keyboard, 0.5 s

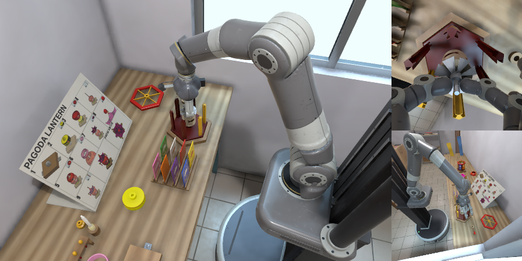R -50 839 750, -2 100 4, -13 -4 99, 9, tips 0 -18 158, 30 97 176, 0 14 160, -30 98 175. Base. Camera 970, -2 79 61, 100 2 0

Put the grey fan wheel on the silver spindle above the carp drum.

> r6 z4 thumb 0 -7 2 middle 0 10 3
